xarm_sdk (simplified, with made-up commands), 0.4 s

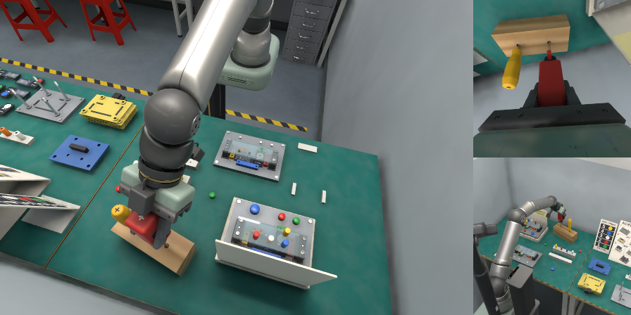R 17 -776 1022, -14 -56 -82, 97 -24 0, 42. Base. Camera 184 -849 1440, -11 55 -83, 97 26 4
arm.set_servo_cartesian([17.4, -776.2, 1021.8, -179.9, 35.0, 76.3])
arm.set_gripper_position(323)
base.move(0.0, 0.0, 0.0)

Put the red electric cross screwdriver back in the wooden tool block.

arm.set_servo_cartesian([18.2, -775.6, 988.1, -179.8, 35.0, 76.3])
arm.set_gripper_position(241)
base.move(-0.1, 0.0, 0.0)
